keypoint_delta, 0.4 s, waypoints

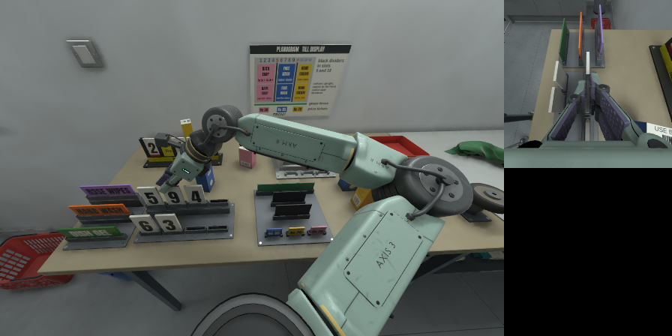R -230 330 315, -70 71 -4, -5 0 100, 5. Base. Camera 454, 0 65 76, 100 0 0

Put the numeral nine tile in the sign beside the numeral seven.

R503419515499500506500500496 B500500500
